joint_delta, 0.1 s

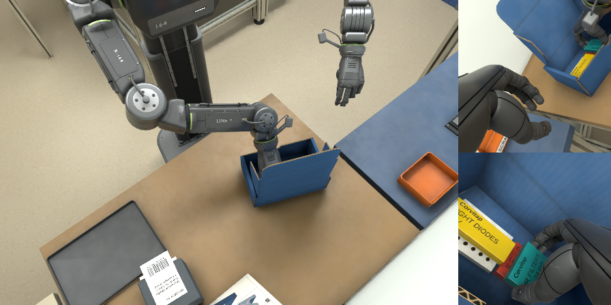R joints 69 3 -100 72 34 -75 96, 561 54 27, 0 0 -100, 98 -21 0, 51, tips 13 7 105, 20 70 105, 5 70 105, -8 36 47, -18 35 43. L joints 63 82 -78 116 77 -31 4, 488 299 160, 14 -9 -99, -83 53 -17, 22, tips 13 -22 104, 20 -57 105, 6 -57 106, -8 -34 55, -18 -33 50. Torso joints 800. Base. Camera 891 -197 938, -45 17 -88, 45 89 -6

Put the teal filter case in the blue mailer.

R500501500502499499501501t500499500i500501500m500501500r500499500l500500500 L500500500500500500500501t500500501i500500500r500500500l500500500 B500500500
